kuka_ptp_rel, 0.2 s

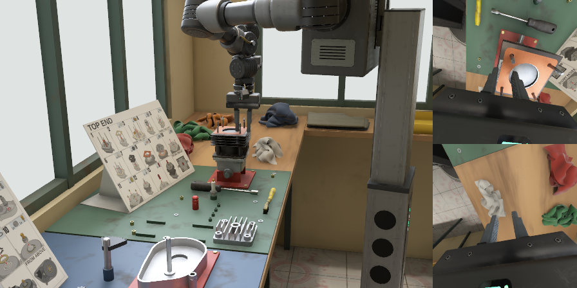R joints 108 39 -127 110 -61 4 -122, 489 -310 1090, 0 0 -100, 98 18 0, 30. L joints 87 -7 -114 101 -68 -7 121, 386 -19 998, 1 2 -100, 97 22 1, 28. Torso joints 922. Base. Camera -261 1545 1435, 41 -87 -28, -90 -43 -1

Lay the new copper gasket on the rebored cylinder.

L: PTP_REL {A1 0.51, A2 -0.02, A3 0.47, A4 0.55, A5 -0.37, A6 0.37, A7 0.54}
L: GRIP(36.2)
